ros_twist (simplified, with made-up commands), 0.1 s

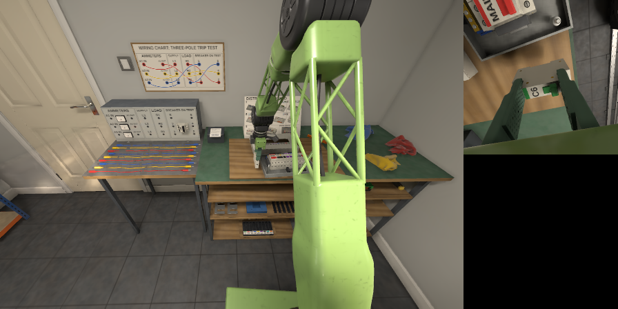R 750 100 112, 0 0 -100, -100 -7 0, 44. Base. Head 3 38. Camera 26 200 694, 78 4 -62, 6 -100 0

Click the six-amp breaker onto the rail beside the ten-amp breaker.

twist: {linear: {x: 0.001, y: 0.000, z: 0.159}, angular: {x: 0.00, y: 0.00, z: 0.00}}
gripper: {position: 0.029}
cmd_vel: {linear: {x: 0.000, y: 0.000}, angular: {z: 0.00}}
head: {pan: 0.00, tilt: 0.00}
